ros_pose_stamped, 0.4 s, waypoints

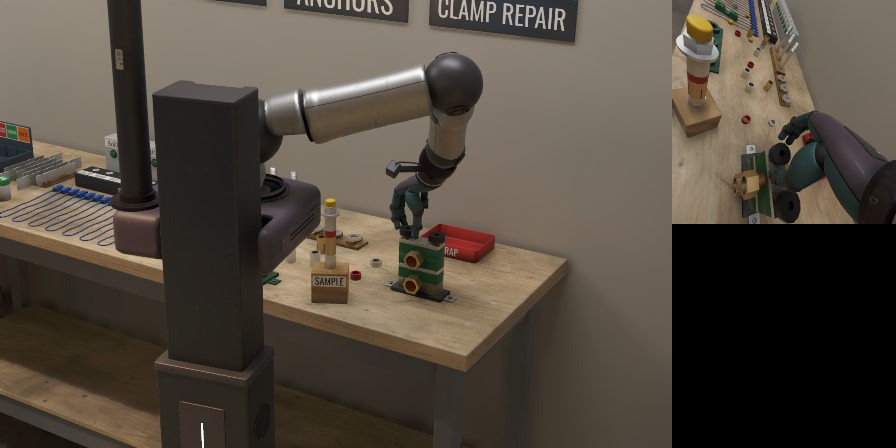R 494 -164 143, 0 0 -100, 71 70 0, 45, tips 15 17 124, 24 77 125, 6 77 125, -10 40 66, -21 39 60. Base. Camera -1503 -717 969, 88 31 -37, 34 -94 0
pose: {position: {x: 0.4944, y: -0.1644, z: 0.1431}, orientation: {x: 0.385, y: 0.923, z: 0.001, w: 0.000}}
gripper: {position: 0.0454}
thumb: {thumb_x: 0.0152, thumb_y: 0.0167, thumb_z: 0.1242}
index: {index_x: 0.0236, index_y: 0.0770, index_z: 0.1253}
middle: {middle_x: 0.0060, middle_y: 0.0773, middle_z: 0.1250}
ring: {ring_x: -0.0098, ring_y: 0.0401, ring_z: 0.0663}
little: {little_x: -0.0213, little_y: 0.0394, little_z: 0.0600}
base: {forward: 0.0000, left: 0.0000, turn_left: 0.000}

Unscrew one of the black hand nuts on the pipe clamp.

pose: {position: {x: 0.4942, y: -0.1646, z: 0.1423}, orientation: {x: 0.385, y: 0.923, z: 0.001, w: 0.001}}
gripper: {position: 0.0357}
thumb: {thumb_x: 0.0152, thumb_y: 0.0227, thumb_z: 0.1242}
index: {index_x: 0.0236, index_y: 0.0720, index_z: 0.1253}
middle: {middle_x: 0.0060, middle_y: 0.0733, middle_z: 0.1249}
little: {little_x: -0.0210, little_y: 0.0395, little_z: 0.0601}
base: {forward: -0.0001, left: 0.0002, turn_left: 0.000}
